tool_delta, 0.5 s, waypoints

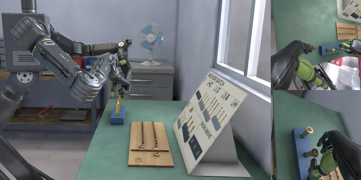R -75 344 1271, 0 100 -5, 64 4 77, 24, tips 16 20 106, 17 74 108, 6 43 74, -9 40 63, -21 39 59. L -88 252 1519, -47 36 -81, -74 -66 13, 96, tips 15 12 123, 21 -106 124, 4 -106 125, -13 -107 122, -28 -104 102. Base. Camera 441, 0 23 97, 100 -2 0

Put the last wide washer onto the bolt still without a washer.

R469476467494492495501t500500500i500500500m500500500r500500502l500500500 L499500499t500500500i500500500m500500500 B500500500
